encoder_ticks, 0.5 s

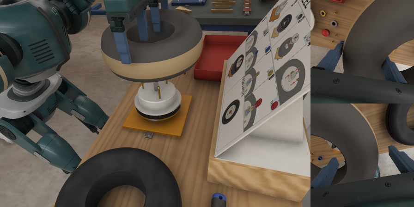R joints 134 22 -114 77 -50 95 -132, 477 -113 304, 0 0 -100, 0 -100 0, 104. L joints 123 20 -99 77 -62 101 56, 479 90 284, 0 4 -100, -1 -100 -4, 77. Torso joints 260. Base. Camera 685 -541 529, -29 70 -65, 95 30 -10
3575,2293,749,2929,1481,3125,550,104,3445,2280,918,2926,1344,3199,2685,77,260,0,0,2048

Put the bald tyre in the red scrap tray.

3628,2355,730,2905,1488,3197,532,104,3460,2383,915,2992,1348,3200,2712,67,260,0,0,2048
